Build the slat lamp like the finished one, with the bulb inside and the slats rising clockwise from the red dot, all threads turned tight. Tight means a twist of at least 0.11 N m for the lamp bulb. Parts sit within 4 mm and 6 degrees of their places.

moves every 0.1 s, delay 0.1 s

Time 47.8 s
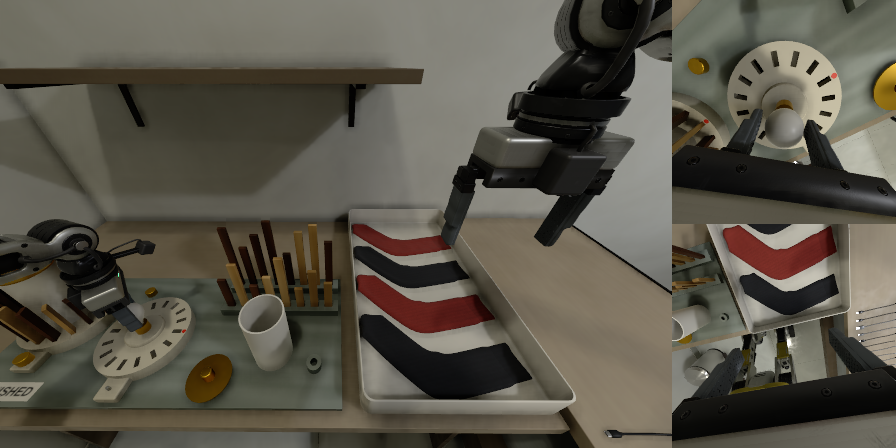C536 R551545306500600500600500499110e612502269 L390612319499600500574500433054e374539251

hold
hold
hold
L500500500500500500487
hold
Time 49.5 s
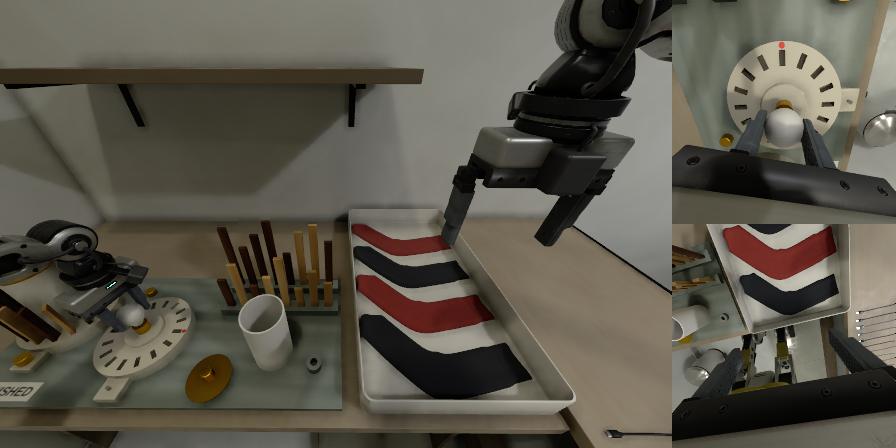C536 R551545306500600500600500499110e612502269 L390612319500600500465500406043e374540251

L500500500500553500500e500497502
L500500500500553500500
L500500500500553500500
L500500500500553500500
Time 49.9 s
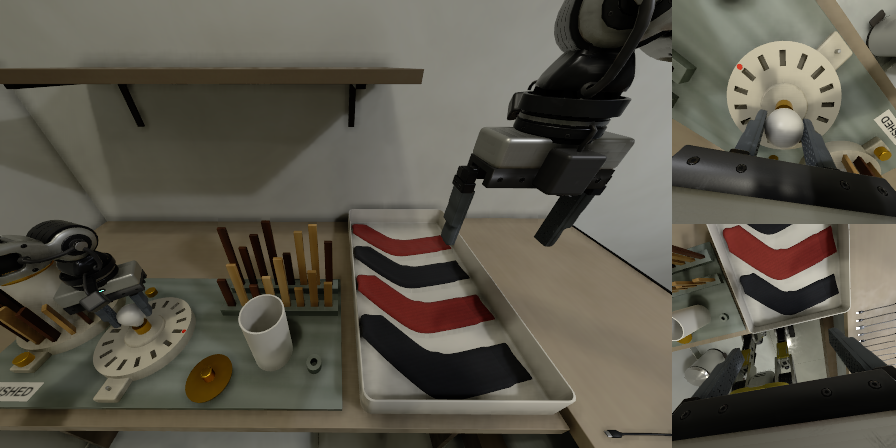C536 R551545306500600500600500499110e612502269 L390613319500600500409500458043e374539251

L500500500500553500500
L500500500500553500500
L500500500500553500500
L500500500500553500500
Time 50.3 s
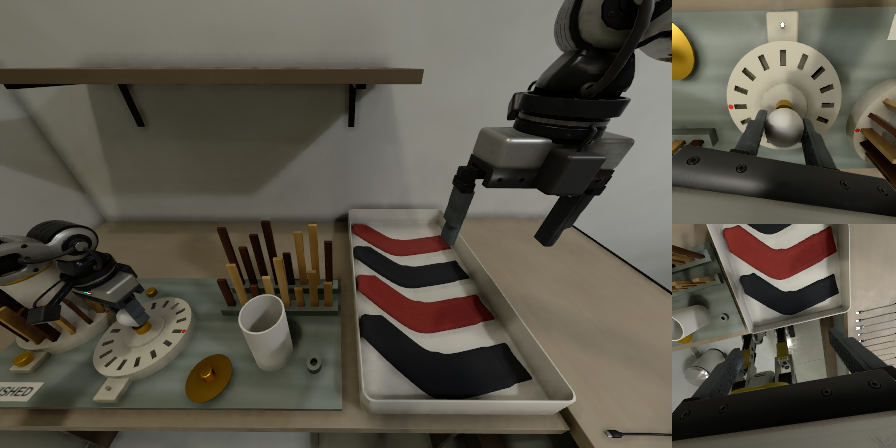C536 R551545306500600500600500499110e612502269 L390613319500600500406500533043e374539251

L500500500500553500500
L500500500500553500500
L500500500500553500500e500497502
L500500500500553500500
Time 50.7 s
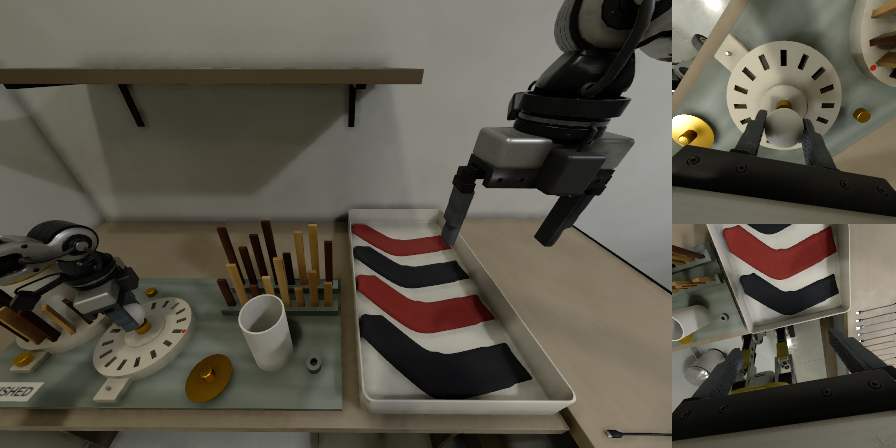C536 R551545306500600500600500499110e612502269 L390613319500600500456500590043e374540251

L500500500500553500500
L500500500500553500500
L500500500500553500500
L500500500500554500500
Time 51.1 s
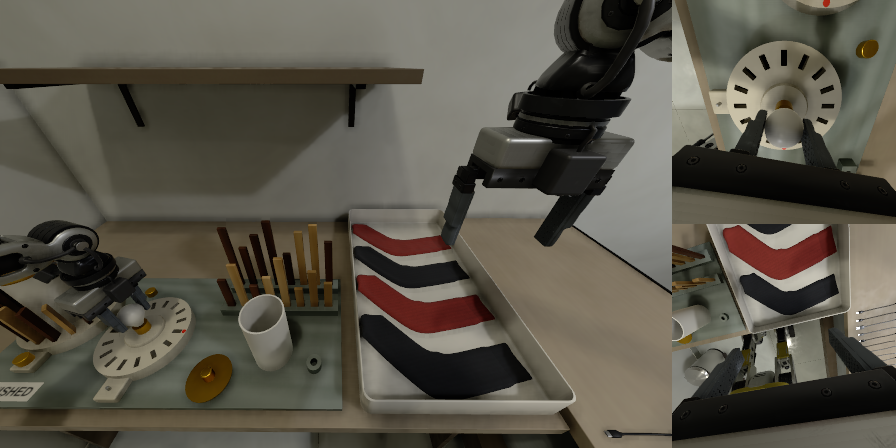C536 R551545306500600500600500499110e612502269 L390613319500600500532500595043e374539251

L500500500500554500500
L500500500500554500500
L500500500500547500500
L500500500500536500500
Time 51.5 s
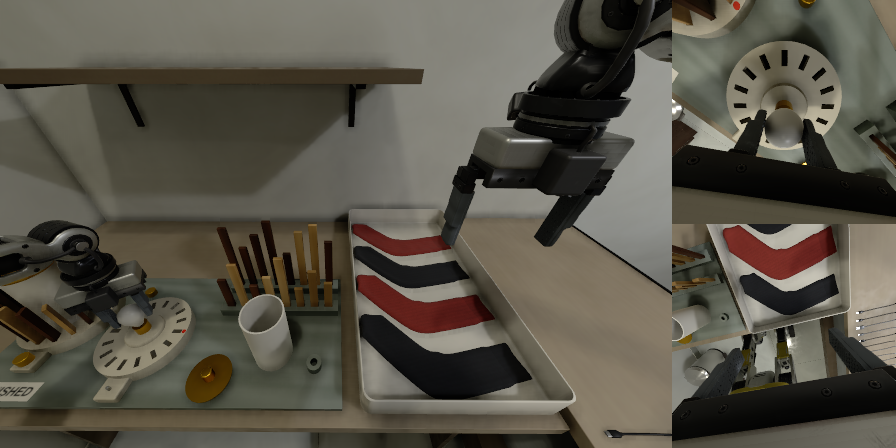C536 R551545306500600500600500499110e612502269 L390613319500600500589500546044e374539251

L500500500500523500500
L500500500500511500500
hold
hold
